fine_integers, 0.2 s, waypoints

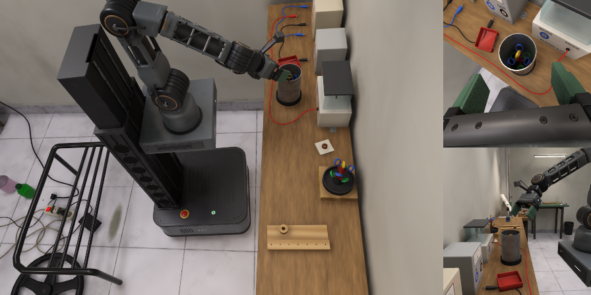R 418 26 207, 55 41 -73, 59 -81 -1, 94. Base. Camera 376 -771 1028, -13 52 -84, 99 1 -15
41842,2573,20702,-25871,-8370,-10253,9390,0,0,0

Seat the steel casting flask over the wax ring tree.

41355,2200,21612,-25864,-8390,-10211,9400,-1,0,0
